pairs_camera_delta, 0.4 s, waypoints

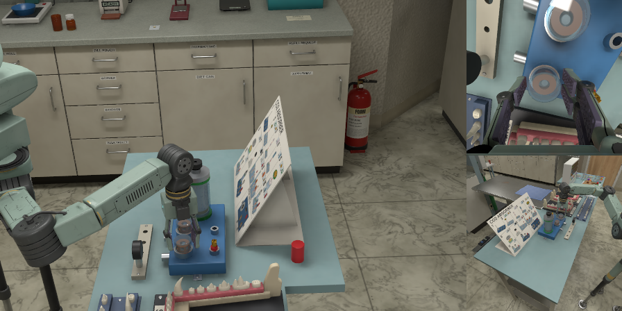R -133 224 1624, 3 86 50, 95 -18 25, 54. Base. Camera 1090, -3 -86 -50

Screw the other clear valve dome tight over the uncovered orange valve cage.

position x=+1 y=+0 z=-1 rotation rx=-1.6 ry=-45.3 rz=-26.5 | base forward=+0 left=+0 turn_left=+0.0
